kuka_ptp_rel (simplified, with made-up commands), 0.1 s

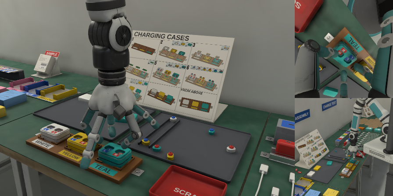R joints -12 37 134 0 9 -91, 401 72 60, 0 0 -100, -23 97 0, 52, tips 0 -34 135, 113 -36 129, 20 27 135, -20 27 135, -113 -37 129. Torso joints 781. Base. Camera 136 -395 370, 57 74 -35, 79 -61 2

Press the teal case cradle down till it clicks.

PTP_REL {A1 0.02, A2 0.23, A3 -0.12, A4 0.00, A5 -0.11, A6 -0.02}
GRIP(41.9)
SET_thumb({thumb_x 0.0, thumb_y 3.8, thumb_z -1.3})
SET_index({index_x -1.9, index_y 0.4, index_z 1.9})
SET_middle({middle_x -1.9, middle_y -2.7, middle_z -0.7})
SET_ring({ring_x 1.9, ring_y -2.3, ring_z -0.6})
SET_little({little_x 2.5, little_y 1.6, little_z 2.5})
